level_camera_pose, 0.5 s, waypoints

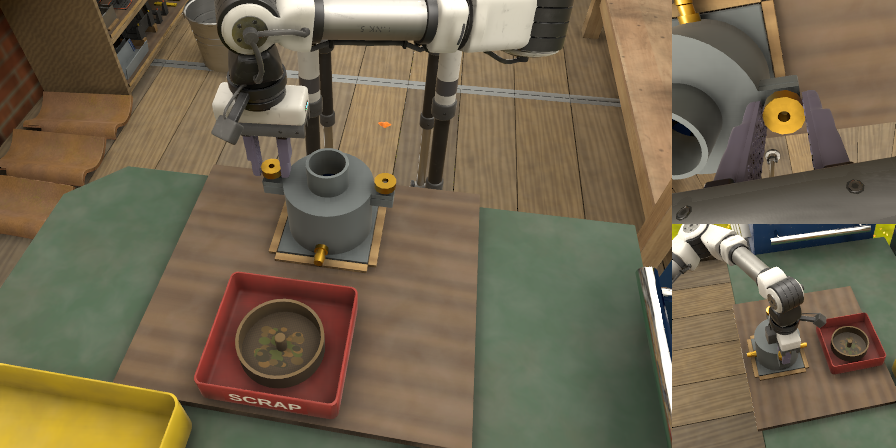R -105 537 554, 0 100 0, -99 0 11, 28. Camera 665, -2 77 64, 100 3 0
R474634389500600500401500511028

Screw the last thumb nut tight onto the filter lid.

R474635389500600500463500593018
